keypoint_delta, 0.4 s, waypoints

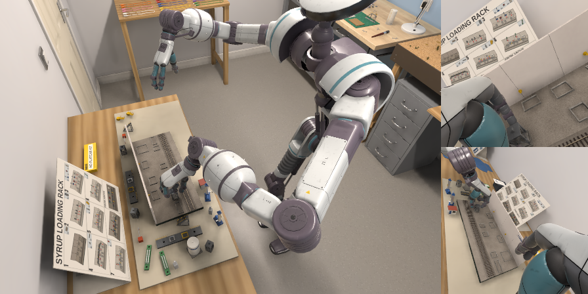R -251 794 1164, -1 100 0, -44 -1 -90, 119, tips 21 -14 152, 30 130 154, 6 130 155. L -196 1014 685, -5 100 -2, 89 6 46, 21, tips 22 -30 153, 23 -87 155, 9 -54 92. Base. Camera 1958, -1 74 68, 100 1 0

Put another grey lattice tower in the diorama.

R500500500t500500500i500500500 L500480500495500498503501502t500500500i500501500m500500501 B500500500
